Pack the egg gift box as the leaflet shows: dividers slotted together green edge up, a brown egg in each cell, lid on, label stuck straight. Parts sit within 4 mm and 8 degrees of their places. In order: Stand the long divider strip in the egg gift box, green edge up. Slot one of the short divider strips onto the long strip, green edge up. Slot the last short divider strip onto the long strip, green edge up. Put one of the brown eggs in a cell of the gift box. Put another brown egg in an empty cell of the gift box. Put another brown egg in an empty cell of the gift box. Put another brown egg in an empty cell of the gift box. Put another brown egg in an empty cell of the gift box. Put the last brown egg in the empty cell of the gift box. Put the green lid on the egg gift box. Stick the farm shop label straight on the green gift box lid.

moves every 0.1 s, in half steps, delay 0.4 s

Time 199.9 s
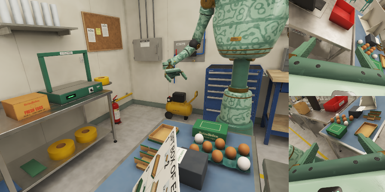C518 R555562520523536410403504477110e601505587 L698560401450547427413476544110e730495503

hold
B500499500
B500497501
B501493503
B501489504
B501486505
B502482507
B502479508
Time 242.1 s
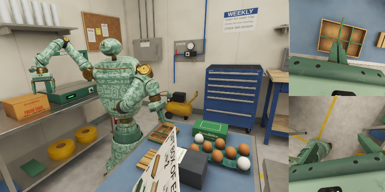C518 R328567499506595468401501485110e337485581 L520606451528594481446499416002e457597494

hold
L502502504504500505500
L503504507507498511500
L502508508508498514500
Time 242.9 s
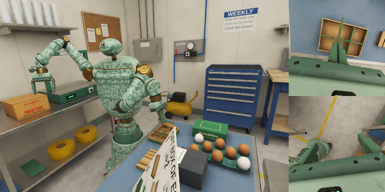C518 R328567499506595468401501485110e337485581 L520606452524596484446499416002e456594492

L499516502
L500512500499500502500
L503508499
L503504499
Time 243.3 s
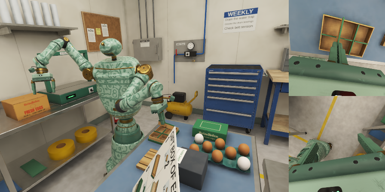C518 R328567499506595468401501485110e337485581 L520610453519597488446500416002e456593491

L504502498
L503504499499500497500
L502506501497500493500
L502508501493500489500e516542533
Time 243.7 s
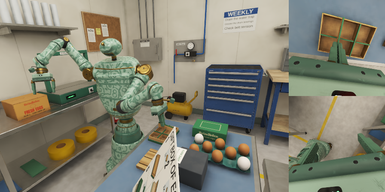C518 R328567499506595468401501485110e337485581 L520613453518597487446499416002e457596493

L502510501491500488500e521548538
L501512503492500490500e524544538
L499512502494500494500e526538534
L499514502e527530525
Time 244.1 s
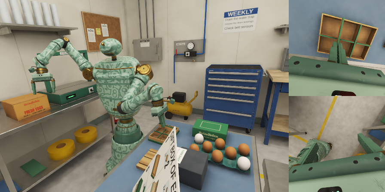C518 R328567499506595468401501485110e337485581 L521614452521597487446500416002e458598494

L499514502e522522518
L499512502500500500500e516516512
L500510500
L500508500
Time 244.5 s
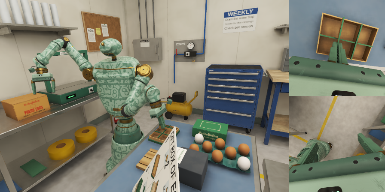C518 R328567499506595468401501485110e337485581 L521616453528594481446499416002e464609503

L500506500
hold
hold
L500502500500500500511
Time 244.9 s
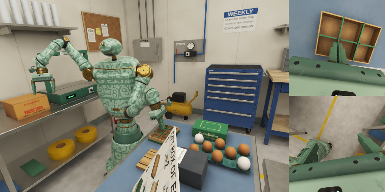C518 R328567499506595468401501485110e337485581 L521619453529594481446500416002e467612506

hold
hold
L501500503
hold
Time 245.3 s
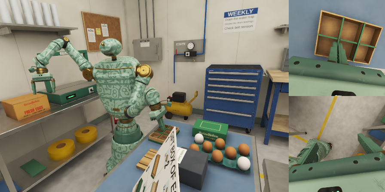C518 R328567499506595468401501485110e337485581 L521619453528594481446499416002e467612506

hold
hold
L500488500
L500476500
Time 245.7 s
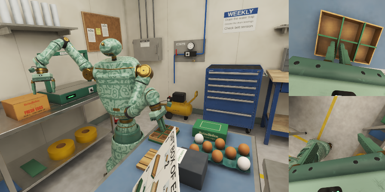C518 R328567499506595468401501485110e337485581 L521620453528594481446499416013e467612506

L501460498
L501450498501500498500
L501442494505500491500
L498440487510500480500
L495438476516500461500
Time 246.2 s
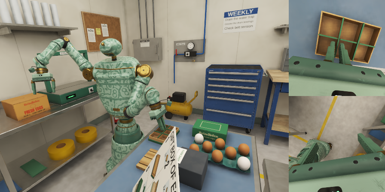C518 R328567499506595468401501485110e337485581 L521617453528594481446499416013e464608502

L492440470520500447500
L494460478515500460500e522516499
L498486492507500484500e535522500
Le538522499
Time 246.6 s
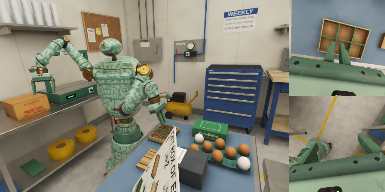C518 R328567499506595468401501485110e337485581 L520606451534593484446506416013e459601496

L500494500501500494538e533518499
L490470489508500470500
L479448481517498445500
L470436480521496433500
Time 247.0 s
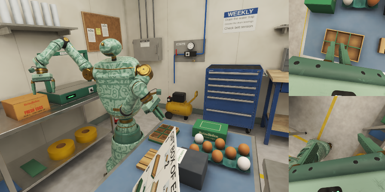C518 R327567499506595468401501485110e337485581 L519598447557582494450528418013e463603496

L464432486522494432500
L461432488525492431500
L459434490528492433500
L455432490530490434500
